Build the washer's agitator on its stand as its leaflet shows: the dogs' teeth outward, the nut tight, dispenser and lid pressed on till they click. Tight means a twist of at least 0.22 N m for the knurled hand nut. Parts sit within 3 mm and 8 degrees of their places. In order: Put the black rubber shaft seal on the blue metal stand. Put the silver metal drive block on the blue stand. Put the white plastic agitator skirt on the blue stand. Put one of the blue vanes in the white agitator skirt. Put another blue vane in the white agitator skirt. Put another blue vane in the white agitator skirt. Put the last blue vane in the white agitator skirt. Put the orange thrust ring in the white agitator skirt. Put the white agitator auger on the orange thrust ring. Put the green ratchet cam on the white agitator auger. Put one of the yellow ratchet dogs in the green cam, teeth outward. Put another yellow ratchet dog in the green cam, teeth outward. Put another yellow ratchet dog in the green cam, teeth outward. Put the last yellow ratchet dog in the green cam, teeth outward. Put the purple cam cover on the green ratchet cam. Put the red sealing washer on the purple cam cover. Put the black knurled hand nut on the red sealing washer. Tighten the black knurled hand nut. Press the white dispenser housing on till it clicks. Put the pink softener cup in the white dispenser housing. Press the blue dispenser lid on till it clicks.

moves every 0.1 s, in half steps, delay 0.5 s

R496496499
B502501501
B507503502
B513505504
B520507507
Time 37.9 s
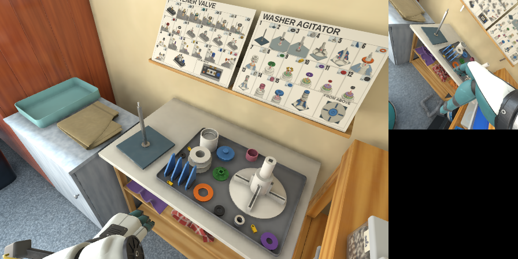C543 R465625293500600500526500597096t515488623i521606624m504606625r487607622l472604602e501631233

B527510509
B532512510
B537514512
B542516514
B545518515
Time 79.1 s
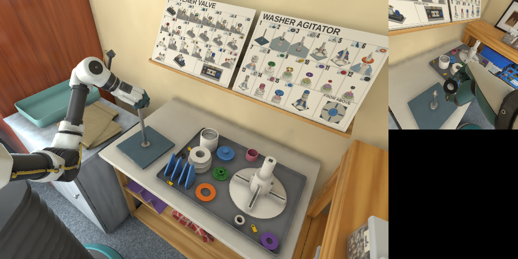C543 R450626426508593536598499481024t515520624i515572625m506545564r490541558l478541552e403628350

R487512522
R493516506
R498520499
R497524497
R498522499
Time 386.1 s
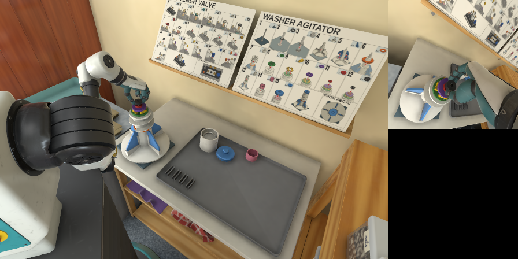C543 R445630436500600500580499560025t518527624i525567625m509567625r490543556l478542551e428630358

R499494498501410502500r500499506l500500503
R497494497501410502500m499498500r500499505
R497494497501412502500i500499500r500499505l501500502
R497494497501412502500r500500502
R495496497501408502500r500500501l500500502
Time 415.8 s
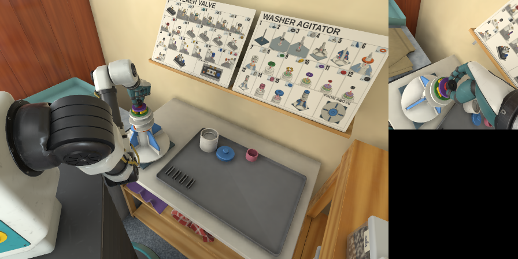C543 R445632436499600500524500597023t516530624i525567626m506568625r490541558l479540553e447637354

R501496496t502522492
Rt503526490i498485495m500489495
Rt502523492i498487496m500490496
R499496496499500498500t501509498i499495499m500496499
R499496496500496500500t500499500i500501500m500501500
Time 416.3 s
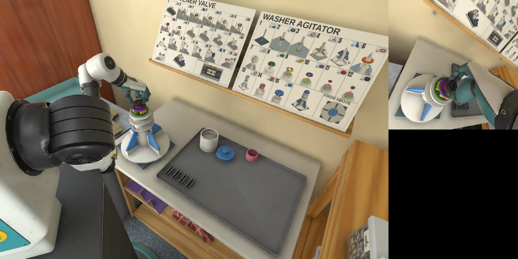C543 R445632436500600500582500557024t516528624i524567625m506567625r490542556l478541551e429631358

R501498496500464500500t500497500i500503500m500503500
R501498496500426500500t500496500i500504500m500504500
R501496496500406500500t499497500
R501496498502404499500
R500496500502404499500
R499496498500406500500t500499500r500499502l500499502
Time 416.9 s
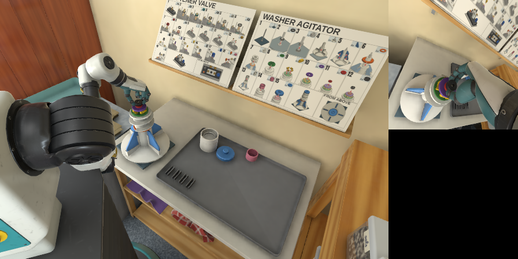C543 R445632436500600500582500557025t516528624i524568626m506568625r490543556l478541551e428631358

R499494498501410502500t500498500r500497504l500499503
R498496499501414502500r500498506l501497504
R498496499501414502500r500499504l501499505
R497496497499410502500t499499501r500500503
R499496498499406502500r500500502l500500503
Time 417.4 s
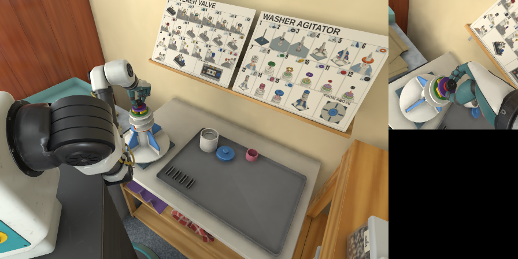C543 R446632436501600500517500599033t516524624i524572626m506572625r490543556l478541551e445637354

R498496501499404502500i499500500r500500502
R498496501499402502500t500505500i499494500r500500503l500500502
R498494501501404502500t500506500i500499500r500500503
R498494501501418502500t500506500
R498496501501452502500t500505500
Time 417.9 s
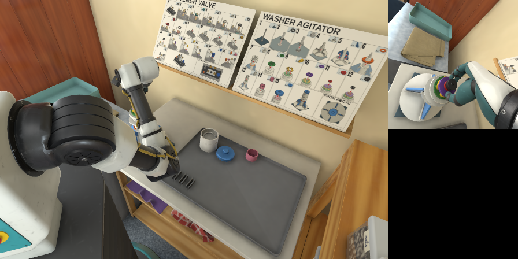C543 R446632436501600500439501579035t515522624i524572626m506572625r490540562l479539557e480630357

R499496498500498500500t501508498i499492499m500496499
R501496496500552500500t502525491i498484496m500488496r500500497l501500498
R498496494500586500500t505538481i497476492m499481492
R498496494500596500500t506540479i497475491m499481492r500500497l501500497
R497496497500598500500t507539480i496475491m499480492r500500497
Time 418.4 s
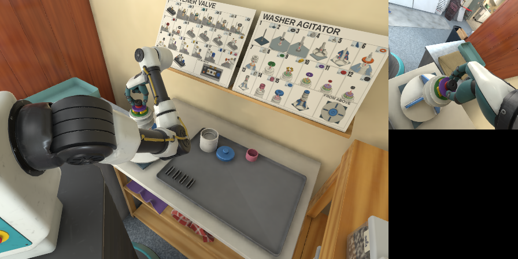C543 R446632436501600501400500506030t515527625i524571626m506572625r490540566l478539559e484620369

R495496497500596500500t506537481r500500497l501500498
R496496499502594499500t506534483i496476492m500482493r500500497l500500498
R496496499502590499500t504532485i497478493m501485494r500500497l500500498
R498496499499586498500t503529488i498480494m501487496l500500498
R498496499499586498500t503527489i497482495m501489496r500501497l500501498
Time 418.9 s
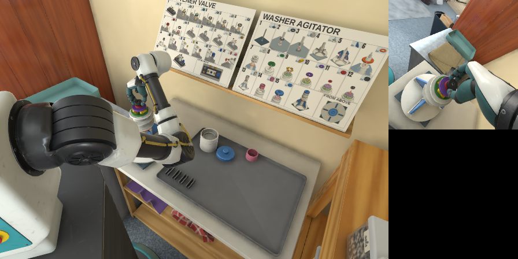C543 R446632436501600500409500541023t514532623i525569626m505569624r490540564l479539558e488624361

R498496499499590498500t502525491i497483495m501490497l500501498
R498496499499592498500t502523491i497484495
R498496501499594498500t502522492i497485496m500491497r499501499l500501499
R498496501499598496500t502521493i497486496m500492497l500501499
R498496499499596498500t502524492i497486496
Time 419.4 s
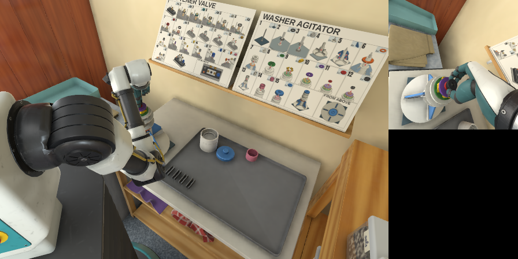C543 R446632435499600500479499598023t516531624i525569626m505568624r490540559l479539554e463636354

R498496499499568498500t502525491i497485496m500491497r500501499
R499496498499530498500
Rt503526490r500502499
R501496498500500500500t504525491
hold
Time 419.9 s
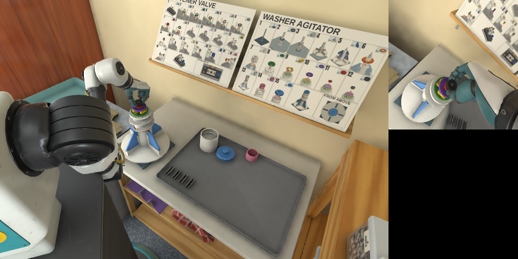C543 R445632436499600500561500579024t515529624i525568626m506567625r490541557l478541552e433634355

Rt503522493i498487496m499492497
Rt501510498i499494499m500497499
Rt499500500i500501500m500501500
R499496496500472500500t499498500i500503500m501503500
R499498496500434500500t500503499i499498499m500501500r500498505l500498504
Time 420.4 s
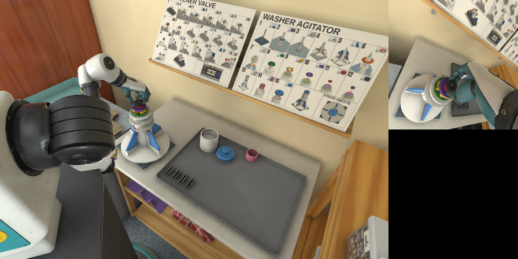C543 R445632436500600500582500557024t515529624i524567626m507567625r490543556l478541551e428631358

R501498496500410500500t501512497i498491498m500495499r500497509l501498507
R501496496500406500500t502522494i498486497m499490497r500498506l501499505
R501496496502430499500t503533487i497481494m499485494r500500501l501501500
Rt504541480i497476491m499481492r500500497l501501498
R498496499500520500500t503539482i497477492m500483493r500500497l500500498
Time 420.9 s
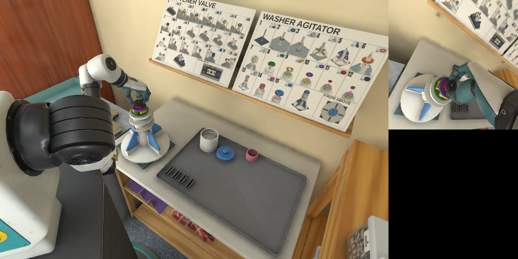C543 R445632436500600500573500568028t515527625i525569626m507569625r490543556l478541551e429632357

R498496499500566500500t502536484i497478493m500485494r500500497l500500498
R498496499500590500500t502534486i496481494m500486495l500500498
R498496499500596500500t503530488i496484495m499488496r500501497l500501498
R499496498499568498500t504525491i496486496m500490496l500501498
R499496498499530498500t505521493i497489496m500492497r500501498l500501498
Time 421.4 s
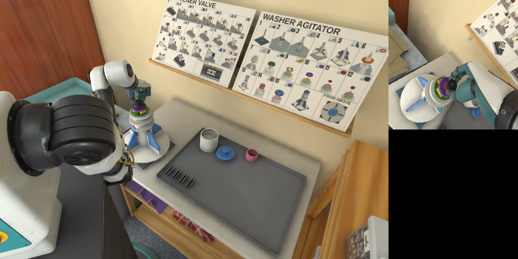C543 R446632436500600500527500596022t517529624i525567626m506566624r490541561l479540555e442637353

R501496496t505516496i497491498m500494498r500501498
hold
Rt503515496i498492498m500495498
Rt500507498i499496499m500498499
Rt499500500i501500500m500501500r500500501
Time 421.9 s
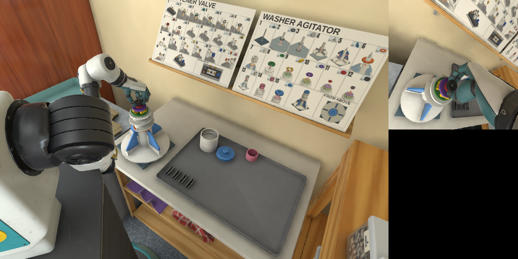C543 R445632436500600500581500559023t513529624i525566626m506567625r490542558l478541552e429631358

R499496498500470500500t499498500i500502500m500503500
R499498496500430500500t499496500i500504500m500505500
R501498496500408500500t499493499i499506499m500507500r500498502l500499501
R501496496500402500500t500495499i499504499m500504500r500499504l501498505
R499496498502404501500t500498500i499501500m500500501l500499504
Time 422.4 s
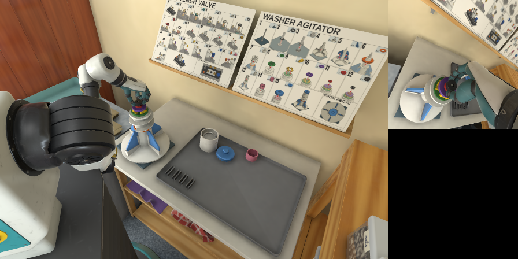C543 R445632436500600500583500556025t515527625i525567626m506567625r490542556l478541551e428631358

R499496498502406501500t501500500m500498500r499501505l500499503
R499496498500408500500i500499500m500498500r500499505l500500502
R498496499500412500500r500499505
R498496499501414502500l501500502
R497496497499410502500
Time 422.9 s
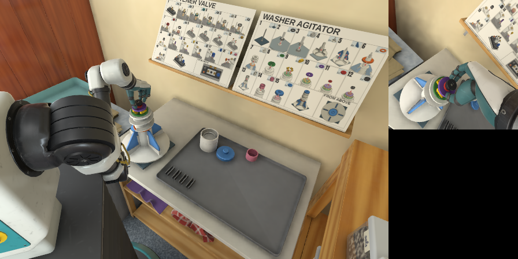C543 R446632436501600500529500596038t514521624i524573625m506574625r490541559l478540554e439636354

R497496497499408502500l500500502
R498496499499406502500
R498496501499402502500t500504500i500495500m500495500l500499502
R498494501499402502500i500499500
R498494501501410502500t500504500m500501500
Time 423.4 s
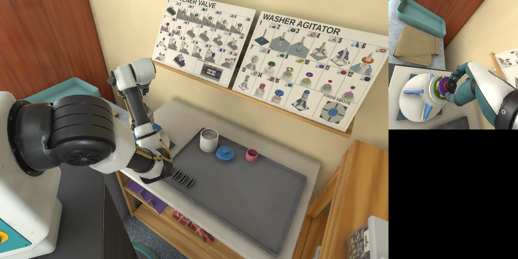C543 R446632436501600501449500586036t515521624i524572625m506572625r490540566l479540557e473634355

R498496499501444502500t500504500
R499496496500490500500t500504500i500501500m500502500
R501496496500548500500
R499496496500590500500t500504500
R496498495500608500500
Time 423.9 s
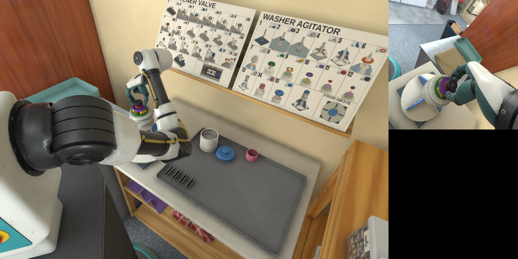C543 R446632436501600500401501515032t515524624i524571626m506570626r490540566l478539560e486621366

R495496495501600502500t500503500
R495496497502562501500t500499500i499499500m500499500
Rt502517495i499490498m500490497r500500498l500501499
Rt504533486i498482495m499482493r500500497l501500497
Rt506542478i498478493m499478491l501501497
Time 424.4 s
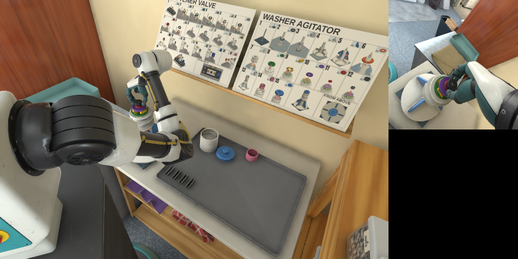C543 R446632436501600500409501542029t515529624i524573626m506572626r490540566l478539560e488622364

R498496499500508500500r500500497
R498496499500538500500t505541478i497478493r500500497l501501497
R496498499500570500500
R496496499499562498500r500500497
R496496499499532498500r500500497l500500498
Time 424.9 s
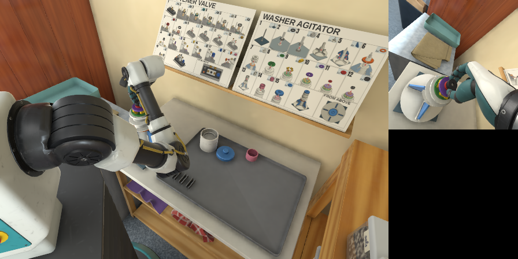C543 R446632436500600501431500572024t515531624i524569625m506569625r490540564l479539558e485628357

hold
hold
R499498502500536500500t508541478m500480491r500501498l500501498
R499498502500572500500
R496496501499566498500
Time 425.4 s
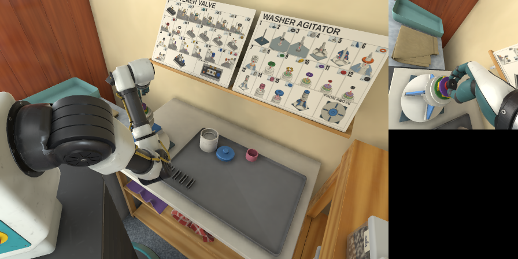C543 R446632435500600500463500593022t514532624i525569625m505569625r490540560l479540554e472634355

R498498501499532496500m500481492r499501499l500501499
hold
hold
R501498502500530500500r500502499
R498498501500554500500
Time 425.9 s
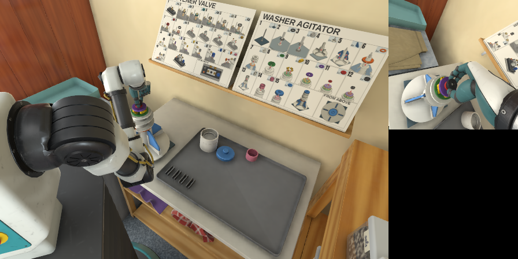C543 R445632435499600500496500600022t514532624i525569625m505569625r490541557l479541552e458637354

R498496501501542498500
hold
hold
hold
R501498502500530500500
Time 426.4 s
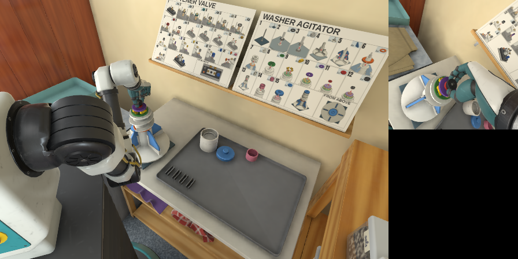C543 R445632435499600500517500598022t515532624i525569625m506568625r490543556l478542551e448637354

R499498502500554500500
R498498501499542498500
hold
hold
hold
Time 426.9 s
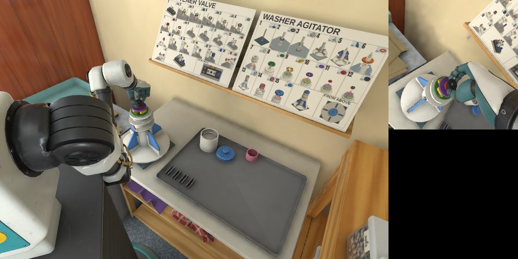C543 R445632435500600500531500595022t515531624i525568625m506568625r490543556l478542551e441637353

R502498501500544500500t507542477i495478492
R501498502500582500500
R501498502499564498500
R502498499499526498500
hold
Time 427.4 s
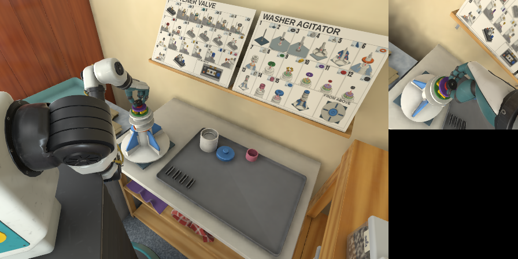C543 R445632435500600500553500585022t515531624i525568625m505568625r490543556l478542551e434635354

hold
Rt504533485i498483495m500487495
R502498499500494500500t501512497i499494499m500495499
R504498499500458500500t500499500i500501500m500501500
R504498499500420500500t500497500i500503500m500503500
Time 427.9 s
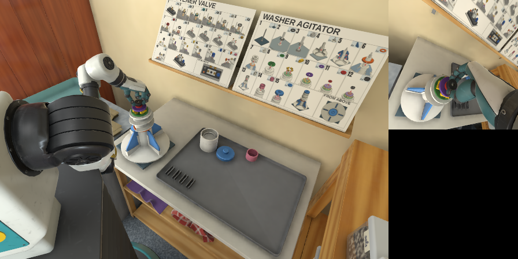C543 R445632436500600500582500557022t516531624i523569625m505568625r490543556l478542551e428631358

R503498497500402500500t500496499i500506500m500506500
R501498498502398499500t498492499i500507500m501508500r500498504l500498504
R501498498502400499500i500503500m501503500l500499503
R499496496500404500500t499496500i500497500m501499500r500498507l501498506
R497496497500410500500i500496500r500500504
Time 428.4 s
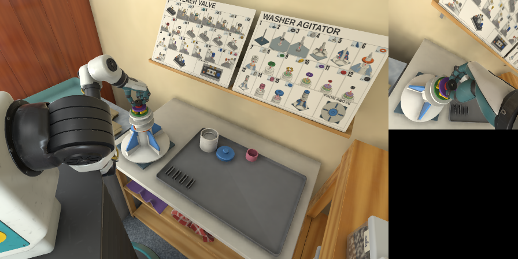C543 R445632436500600500569500572026t517528625i523570625m505568625r490543556l478542551e430632357

R497496497500412500500t500501500r500500502l500500503
R497496497501412502500r500500502l500500502
R498496499501410502500r500500502l500500502
R498496499499406502500t500503500i500495500m500496500r500499503l501499502
R498496499499402502500i501500500
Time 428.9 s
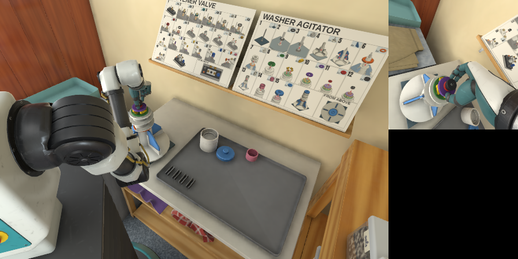C543 R446632436501600500488500599038t515520624i523574625m506573625r490541561l479540555e454637354

R498496499501408502500t500503500i500501500m500496500
R498496499501442502500t500503501i500501500m501502501r500500501
R497494497501486502500m501502500
R498496494500532500500t500503500
R500496494500566500500t500505500
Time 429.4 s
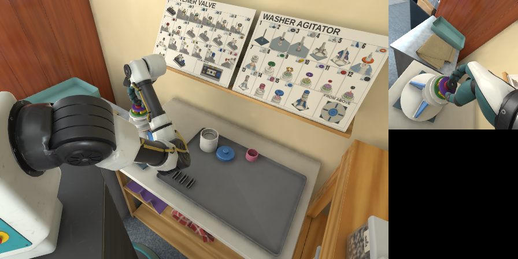C543 R446632436501600500419501558034t515522624i524571626m506571625r490541565l479539559e485627359

R498498494501580502500t500505500
R497496497501574502500t500504500
R496496499500544500500t500504500
R496498499499516498500t501510497i499494499m499494499r500500499
Rt503526489i498485496m499487495r500500497l500500498
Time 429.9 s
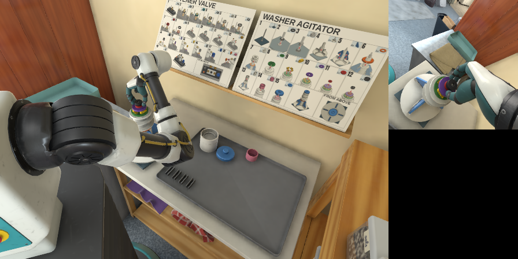C543 R446632436501600500410501543031t515526625i524572626m507572625r490540566l479539559e488622363

Rt505540479i498478493m499480492
R498496501502506499500t506541478i498478493m499480492r500500497l501500497
R496496499502536499500i497478493r500500497l501501497
R496496499500566500500r500500497
R496496501500582500500t505540478m500481492r500500497l500500498
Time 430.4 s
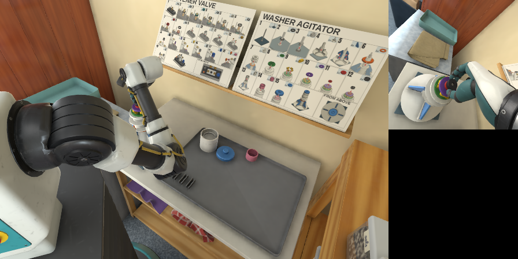C543 R446632435500600500436500577027t515530625i524572626m507572625r490540566l479539559e483629357

R496496501499576498500r500500497l500500498
R496496501499546498500
Rr500501497l500501498
hold
hold
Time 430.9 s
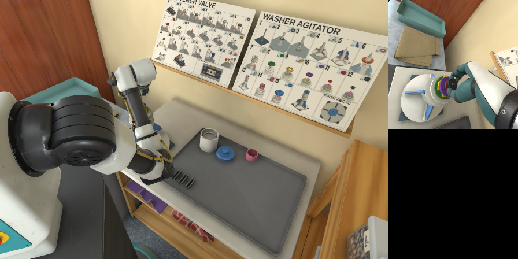C543 R446632435499600500465500593022t516532624i524570625m505569624r490540561l479540555e473634355

R499496502500538500500r499501499l500501499
R499496502500574500500
R496496501501566498500
R498496501501532498500r500501499l500501499
hold
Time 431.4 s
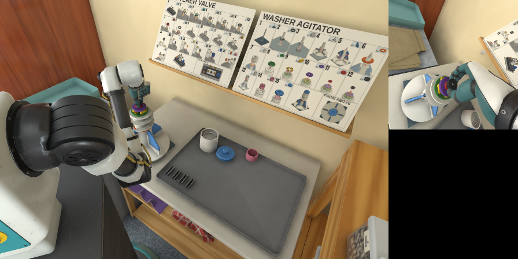C543 R445632435500600500492500600022t515532624i524569625m505569624r490541557l479540552e456637354

hold
R501496502499530498500
R501496502499554498500
R501496502499540498500
hold
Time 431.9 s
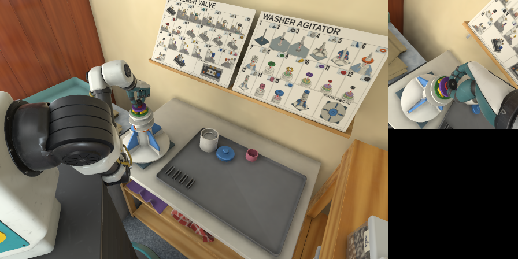C543 R445632435500600500531500595022t515532624i524569625m505569624r490542556l478542551e441637353

R502496499502504499500
hold
hold
Rt503533485i498484495m500486495r500501500
R502496501499494498500t501512497i499494499m500495499r500501500
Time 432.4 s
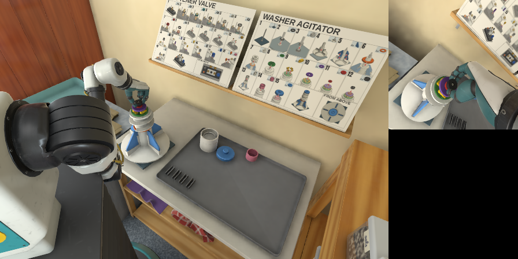C543 R445632435500600500554500584022t515531624i524569625m506568624r490542556l478542551e434635354

R502496501499460498500t500499500i500501500m500501500r500499500
R504498499500422500500t500497500i500503500m500503500r500499500
R504498499500406500500t500496499i500506500m500505500
R502496499500406500500t499492499i500507500m500507500r500499504l500498504
R499496498500412500500t499492499i500503500m501503500l500499503
R497496497500412500500t499495500i500497500m501499500r500499507l501498506
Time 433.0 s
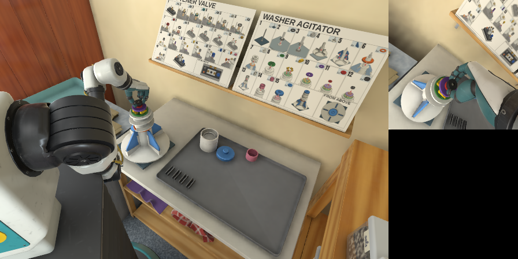C543 R445632435500600500553500585023t515531624i524569625m506568625r490543556l478542551e434635354

R495496497501410502500t500499500
R497496497501408502500t500501501m500498501r500500504l500500503
R499496498499404502500t500504501i500496501m500496501r500500504l500499503
R498496501499400502500i500496500m500496500
R498496501501410502500t500505500i500498500m500495500
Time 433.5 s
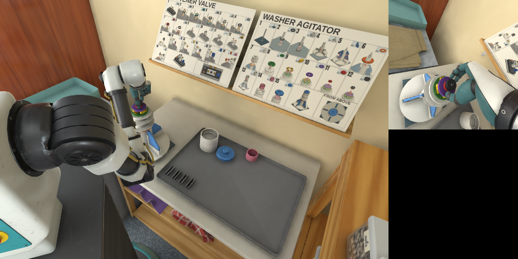C543 R446632436501600500480500598039t515522624i524576625m506575625r490541559l478540553e461636354

R498496499501446502500t500505500i500500499m500500499
R499494496501494502500t500505500m500501500
R500496494500550500500t500505500
R498496494500576500500t500503499i499498500m500498500
R496496495501552502500t502519494i498489498m500489497r500500498l501501498
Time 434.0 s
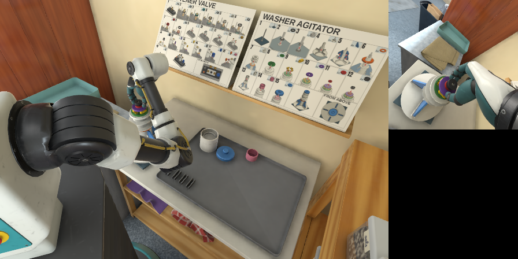C543 R446632436501600500413501549033t515523625i524571626m506571626r490540566l478539559e487624361

Rt504534485i498481495m499480493r500500497
Rt506541479i498477493m499476490l501501497
Rr500500497
Rt507541478i496478492m499477489r500500497l500500498
R498496499500502500500r500500497l500500498
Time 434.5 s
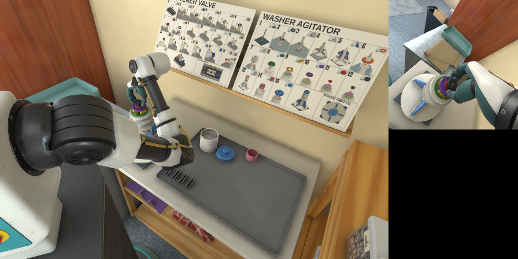C543 R446632436501600500413500549028t515529625i524572625m506571626r490540566l478539559e488625360

R498496499500522500500r500500497l500500498
R498496499499548498500
R498496499499544498500m500477490r500500497l500501498
R498496501502522499500
hold
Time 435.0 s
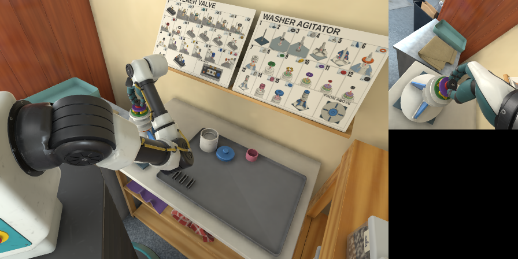C543 R446632436500600500421499562023t514531624i525568625m506569625r490540562l479540556e488626359

Rr500501498l500501498
hold
R498498499499526498500
R498498499500560500500r499501499
R497496497500570500500
